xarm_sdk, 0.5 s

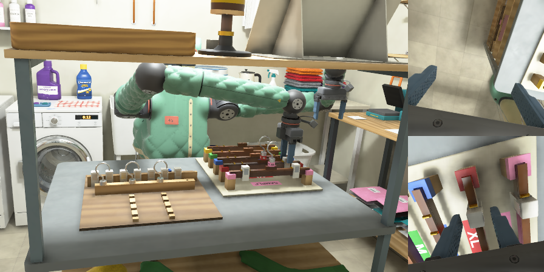R 682 299 89, 0 0 -100, 100 0 0, 42. L 516 565 208, 0 0 -100, 0 -100 0, 110. Base. Camera 1830 -345 500, -93 26 -26, 26 97 5
right.set_servo_cartesian([682.0, 298.6, 89.2, -179.7, 0.0, 90.3])
right.set_gripper_position(324)
left.set_servo_cartesian([516.0, 564.9, 207.8, -180.0, 0.1, 0.0])
left.set_gripper_position(850)
base.move(0.0, 0.0, 0.0)

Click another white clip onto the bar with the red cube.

right.set_servo_cartesian([679.3, 245.6, 147.1, -179.8, 0.0, 90.2])
left.set_servo_cartesian([515.5, 565.0, 207.9, -180.0, 0.1, 0.0])
